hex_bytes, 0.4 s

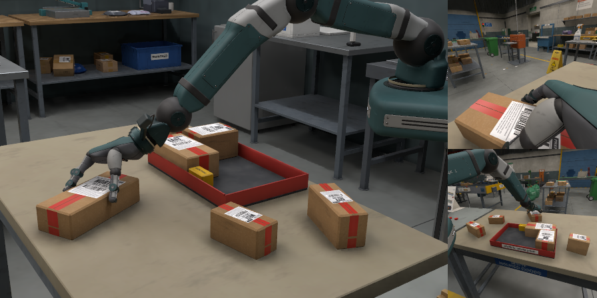R -267 449 1045, -27 73 -63, -92 0 40, 96, tips 18 -10 124, 20 100 126, 4 102 126. Base. Camera 1358, 0 32 95, 100 -1 0

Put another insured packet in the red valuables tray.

7FA7FF7FC8008008000A37E181A8028117FC8008007EA7FA800800800
